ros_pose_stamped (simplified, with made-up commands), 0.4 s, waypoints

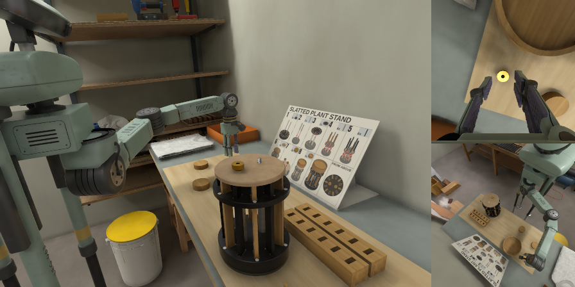R 734 402 867, 0 0 -100, -88 -47 0, 44. Base. Camera 382 -645 1272, 24 92 -31, 96 -28 -9
pose: {position: {x: 0.7336, y: 0.4015, z: 0.8666}, orientation: {x: 0.856, y: -0.517, z: 0.001, w: 0.000}}
gripper: {position: 0.0440}
base: {forward: 0.0000, left: 0.0000, turn_left: 0.000}

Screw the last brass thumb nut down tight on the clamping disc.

pose: {position: {x: 0.7339, y: 0.4019, z: 0.8326}, orientation: {x: 0.856, y: -0.517, z: 0.001, w: 0.000}}
